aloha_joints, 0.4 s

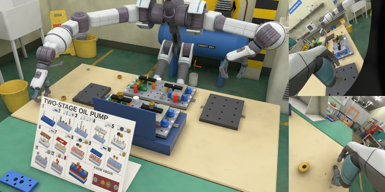R joints 127 47 -98 57 85 -45 15, 1017 -474 14, 5 -1 -100, 100 0 5, 18, tips 24 32 133, 25 85 135, 9 54 92. L joints 125 69 -70 79 120 -95 -64, 717 501 197, -1 1 -100, -17 99 1, 40, tips 21 -28 153, 33 -88 155, 9 -88 155. Torso joints 285. Base. Camera 2013 506 877, -78 -29 -55, -35 94 -1
[2.177, 1.206, -1.214, 1.376, 2.099, -1.654, -1.113, 0.34, 0.021, -0.028, 0.153, 0.033, -0.088, 0.155, 0.009, -0.088, 0.155, 2.214, 0.818, -1.709, 1.001, 1.479, -0.793, 0.258, 0.15, 0.024, 0.032, 0.133, 0.025, 0.085, 0.135, 0.009, 0.054, 0.092, 0.285, 0.000, 0.000, 0.000]

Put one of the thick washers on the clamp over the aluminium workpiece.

[2.171, 1.207, -1.217, 1.377, 2.100, -1.648, -1.118, 0.34, 0.022, -0.027, 0.153, 0.033, -0.088, 0.155, 0.009, -0.088, 0.155, 2.190, 0.816, -1.714, 1.000, 1.469, -0.768, 0.266, 0.15, 0.024, 0.031, 0.133, 0.025, 0.085, 0.135, 0.009, 0.054, 0.093, 0.288, 0.000, 0.000, 0.000]
